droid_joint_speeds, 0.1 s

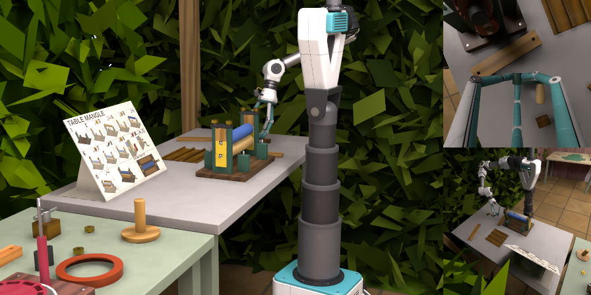R joints 68 71 -98 114 -98 51 -96, 378 -204 68, 6 31 -95, 75 -64 -16, 19, tips 0 -15 199, 14 9 200, -13 8 200. Torso joints 458. Base. Camera -894 2007 634, 54 -81 -24, -83 -55 -1

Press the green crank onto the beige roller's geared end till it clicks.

[0.03, -0.05, 0.04, 0.01, 0.22, 0.18, -0.71, 0.98, 0.000, 0.000, 0.000, 0.000, 0.000, 0.000, 0.000, 0.000, 0.000, 0.000, 0.000, 0.000, 0.00]
